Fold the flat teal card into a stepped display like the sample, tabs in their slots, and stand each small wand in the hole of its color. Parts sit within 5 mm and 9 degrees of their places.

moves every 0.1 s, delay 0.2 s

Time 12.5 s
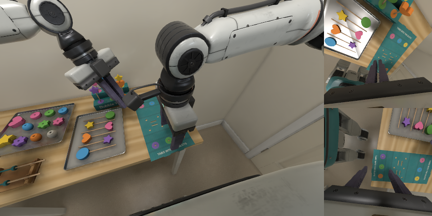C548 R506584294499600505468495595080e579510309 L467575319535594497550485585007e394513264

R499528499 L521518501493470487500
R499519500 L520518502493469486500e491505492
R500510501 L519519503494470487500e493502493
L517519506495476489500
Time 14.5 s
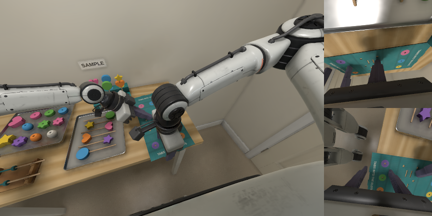C548 R502610294498600506464494593080e572522314 L486609330560577523464500593000e393531268

R497501506 L500511500
R498501507
R499498505
R499496505 L500511499499500501500
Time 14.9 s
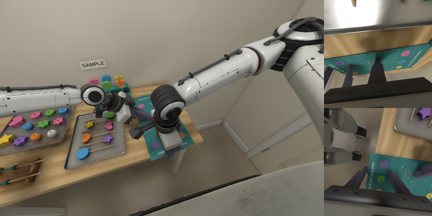C547 R501611296498600506464494593081e571524315 L486609331561576524464499593000e393533268

R499495504 L500511499
R499494504
R499494504
R499494503
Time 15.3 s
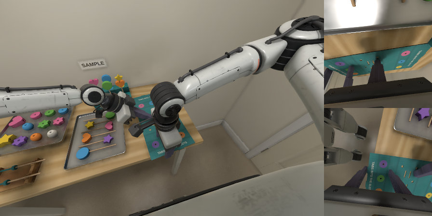C547 R501610296498600505464495593081e572523315 L486609331561576524464499593000e392533268

R500496500
R501499497
R502503497
R501506498
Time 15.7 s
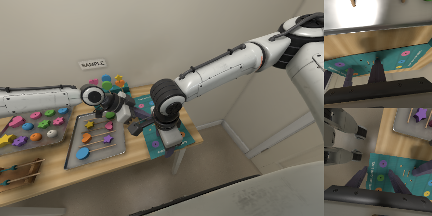C547 R501608296498600506464494593080e572522314 L486609331561576524464499593000e392533268

R501508500
R500508501
R499505503
R499502505
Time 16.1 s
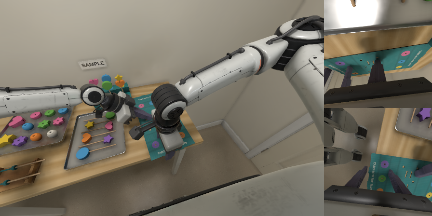C547 R502611295498600506464494593080e572523315 L486609331561576524464499593000e392533268

R499500506
R498500505
R498497504
R498493505500500500500
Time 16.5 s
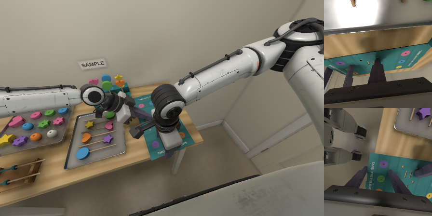C547 R501611296498600506464494593081e572524315 L486609331561576524464499593000e392533268

R498490506
R498489506500500500500
R497488507
R497486508500501500500
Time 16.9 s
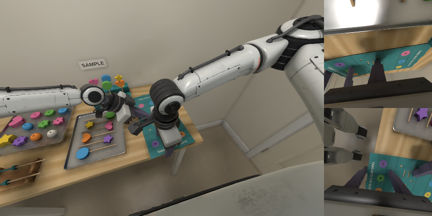C547 R501608297499600505463495593081e572523315 L486609331561576525464499593000e392533268

R496483510
R495481513500500500500e501489498
R493478516e500486497
R492477520500500500500
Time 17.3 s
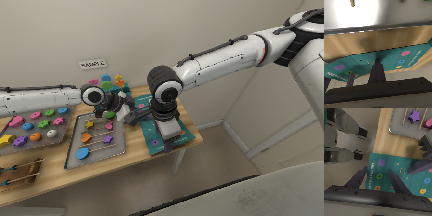C547 R500602299499600503464497593082e572520314 L486609331561576525464499593000e392533268

R491478523
R489480526500501501500
R488484529500501501500
R489489528500500501485
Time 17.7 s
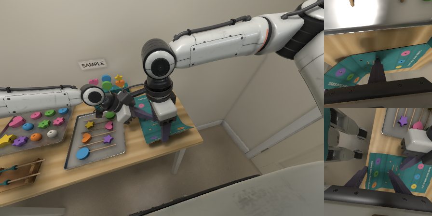C547 R498592305501600501463500593082e572516313 L486609331561576525464498593000e392533268

R493496519500500502500
R497502509500500503469
R500505503500500504500
R501506500499500505467
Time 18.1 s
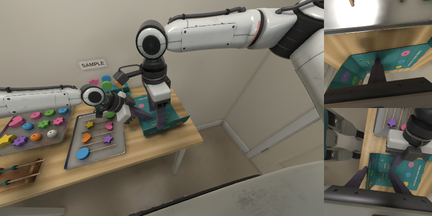C547 R494588314499600498464501593078e570516313 L486609331561575525464499593000e393533268

R501506499499500505500
R501506498499500504467
R502505497499500503500
R501503497
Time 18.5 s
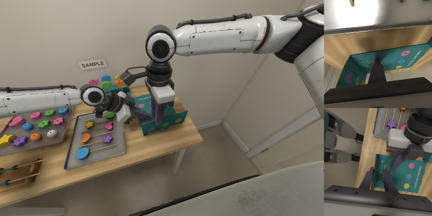C547 R494590313492600497464500593024e574518313 L486609331561576525464499593000e392533268

R501503498
hold
hold
hold
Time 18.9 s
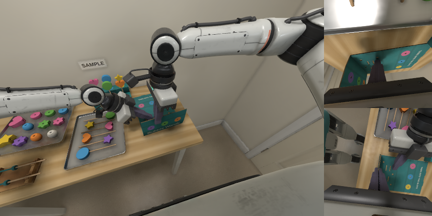C547 R495590312491600497464500593002e576519313 L486609331561576525464499593000e392533268

R500504501495500499500
R500505502491500499500
R499506504487500498500e493507503
R499508504483501498500
R500509504481501498500
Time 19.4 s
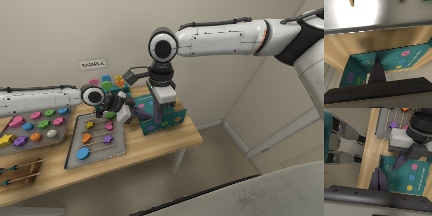C547 R495590312493599491464506593002e575520314 L486609331561575525464499593000e393533268

R500511504481501498500
R501512502481501498500
R503514500481502498500
R504518498483502497500
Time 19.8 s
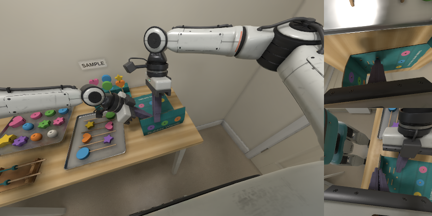C547 R494591313497594466465531588003e568525316 L486609331561575525464499593000e393533268

R505520496484501496500
R506519494485501496500
R507515491488501496500
R509511487491501497500e501509500
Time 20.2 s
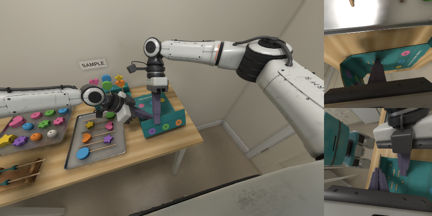C547 R495595312502582442469555577002e560534317 L487609331561575525464499593000e393533268

R510508484494501498500
R510508483
R509510484500500501500
R509512486502500502500
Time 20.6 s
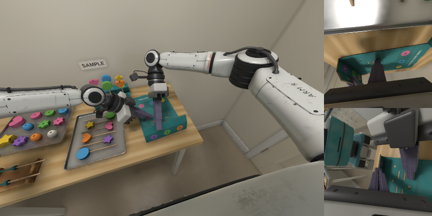C547 R497599308505574433472565571002e559538317 L487609331561575525464499593000e393533268

R508514488504501502500
R507516489504501502500
R506515492504501502500
R504506497503500502500
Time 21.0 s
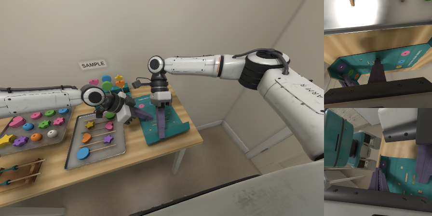C547 R500602300503577436471562573002e566539317 L487610331561575525464499593000e393533268

R502497503
R500490507
R499487509500501500500e499491501
R498486510501501501500e499489500
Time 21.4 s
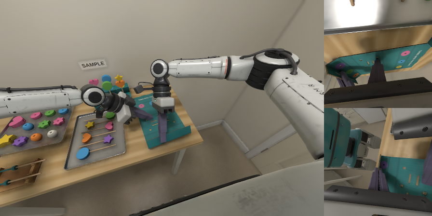C547 R500604298502580440470557576002e570538316 L487609331561575525464499593000e393533268

R497487511502501501500
R497489511502501501500
R497492510502501501513
R499496507502501501500
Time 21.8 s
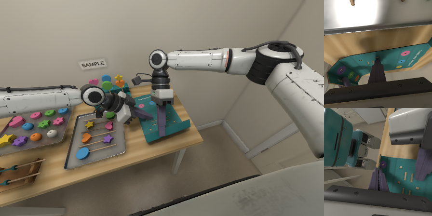C547 R499598301502581442469556577002e569534316 L487609331561575525464499593000e393533268

hold
hold
hold
hold
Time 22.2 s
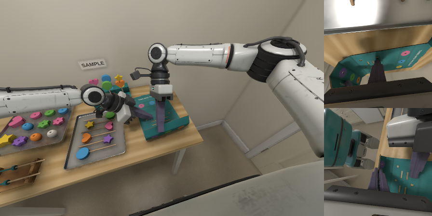C547 R498595304500583445469553579014e568533316 L487609331561575525464499593000e393533268

R500500501499500500540
R500496504499500500540
R499491507500500500534
R499485509501500501500
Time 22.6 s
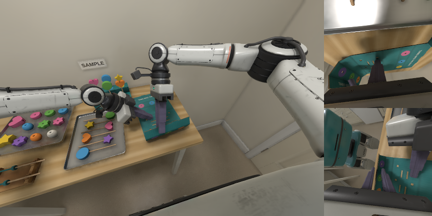C547 R499595305500583444469553579036e569533316 L487609331561575525464499593000e392533268

R500481508503500501500
R502480500507500503500
R502482490511500504500e522479494
R504486484514500505500
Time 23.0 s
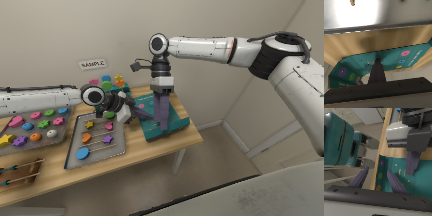C547 R498589307499584446469551580070e568530316 L487609331561575524464499593000e393533268

R505491480515500506500
R507498478515500507500
R508504478515500507500
R509506477515499506500
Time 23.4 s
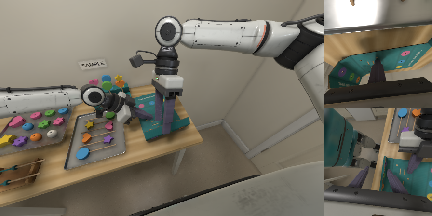C547 R500583301492593465466531589070e579522313 L487609331561575525464499593000e393533268

R509506478514499505500
R507504485509500504500
R504503492505500502500
hold
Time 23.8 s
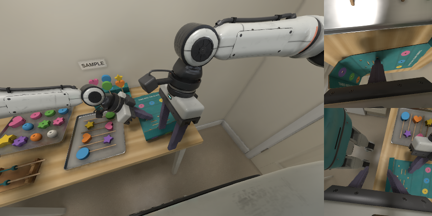C547 R504585291483598488463505593070e590518308 L487609331561575525464499593000e392533268

hold
hold
hold
hold
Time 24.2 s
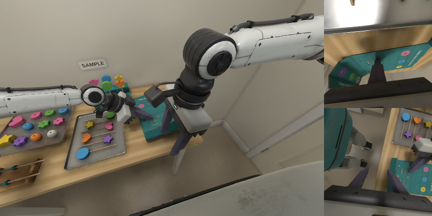C547 R505585288481598493463500593070e591518307 L487609331561575525464499593000e393533268

hold
R500501501
hold
R500501502
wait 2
R500506504e501501500
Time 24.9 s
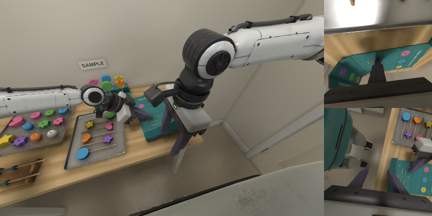C547 R505585288481598492463500593070e591518307 L487609331561575525464499593000e393533268

R499511507e501503501
R498515510500499501500e501506501
R498516511
R496511513
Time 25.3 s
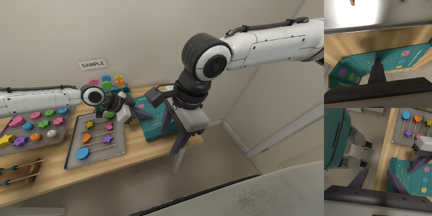C547 R505588290481598492463500593070e591519308 L487609331561575525464499593000e392533268

R494505515
R494503516
R495504515
R495506515501500501500
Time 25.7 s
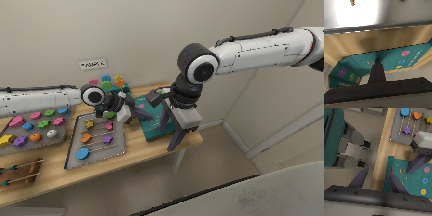C547 R503592295480598492463500593070e591521309 L487609331561575525464499593000e392533268

R495508514503500501500
R495511513505500502500
R495513513507500503500
R496514511508500503500
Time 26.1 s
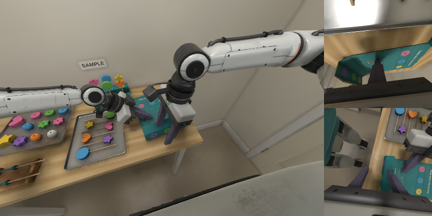C547 R500594301479598494462498593070e589523310 L487609331561575525464499593000e392533268

R496515510507501503500
R496516510507501503500
R497516509506500503500
R497516508506500502500
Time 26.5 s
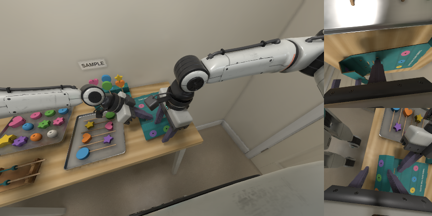C547 R498599306475597506463485592070e590525310 L487609331561575525464499593000e393533268

R497516508506500502494e498506502
R497513507505500502500e499503501
R498510506504500502482
R498505506
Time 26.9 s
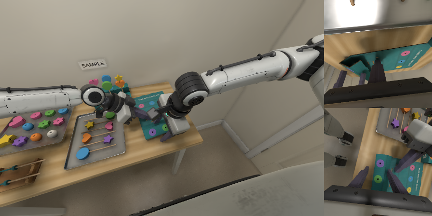C547 R497606310471594517464473589070e590529310 L487610331561575525464499593000e393533268

R498501507499500500483
R497500508497500499500
R496500511495501498500
R496500511493501497500
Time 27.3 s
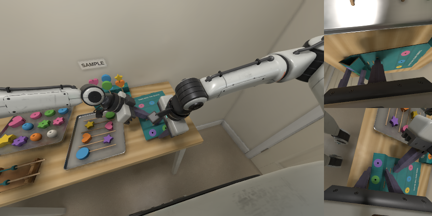C547 R496607312469593520464469588050e589529310 L487609331561575525464499593000e392533268

R497501510492500497490
R497501509491500496500
R497502509491500496500
R497502508490501496500
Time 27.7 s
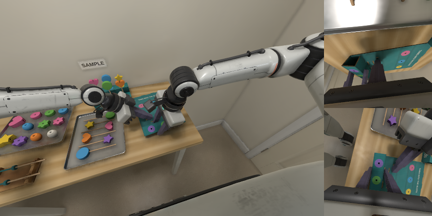C547 R495606315473596509463481591044e587528312 L487609331561575525464499593000e392533268

R498503507491501496500
R498503506494500498500
R499504504497500499500
R499507504
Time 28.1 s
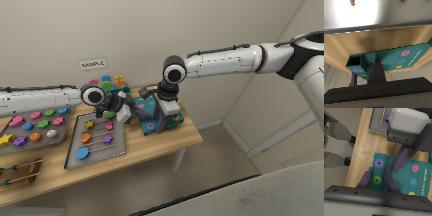C547 R494606317480598495462497593043e582529313 L487609331561575525464499593000e392533268

R499509504
R499510504
R499509504
R499508504
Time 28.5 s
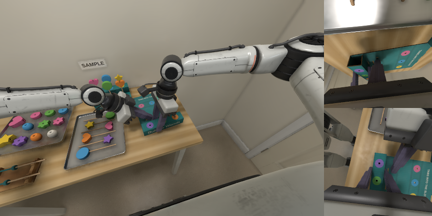C547 R494607318480598492462500593043e580530314 L486609331561575525464499593000e392533268

R499508505
R498508505
R498508506
hold
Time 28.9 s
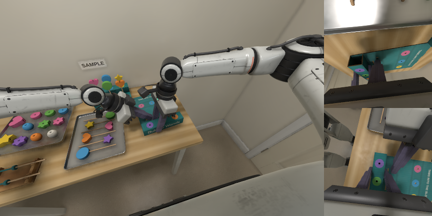C547 R493608318480598492462500593043e580531314 L486609331561575525464499593000e392533268

hold
hold
L500507498
R499503504 L500503498498500501500e503493502
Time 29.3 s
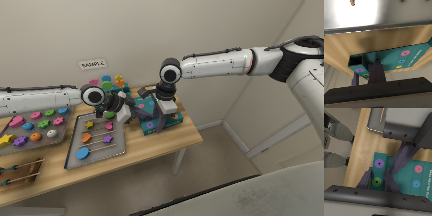C547 R493609318481598491462501592043e580531314 L486609331561575525464498593000e392533268

R499502503 L500496498e501489500
R500501501 L501488498499499501500e500489499
R502500493500500500500 L503485496e499489498
R505499486 L504488490e499487497
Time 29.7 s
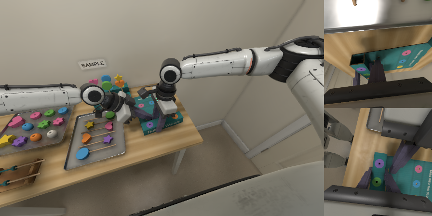C548 R493610318481598492462500593043e580531313 L487608330560576524463500593000e393531268

R507499481 L506493481
R509500477e512495496 L508496476
R510500475 L508497474
R510500476499500500500 L508497475e501482497
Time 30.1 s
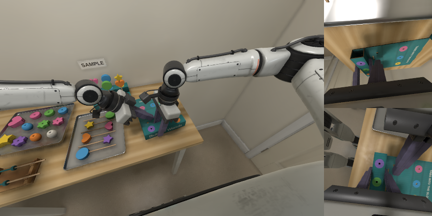C548 R496609312480598492462500593043e582531313 L489603324559577525462499593000e392524266

R508500480 L507498479e508474500
R506500485500500500514 L505500485e517467502
R503501492 L502501492e513477501
R501500498
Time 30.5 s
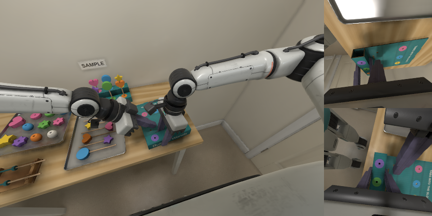C548 R500610302480598491462501593043e586529311 L492602314560576525462499593000e394516265

hold
hold
hold
R500499500
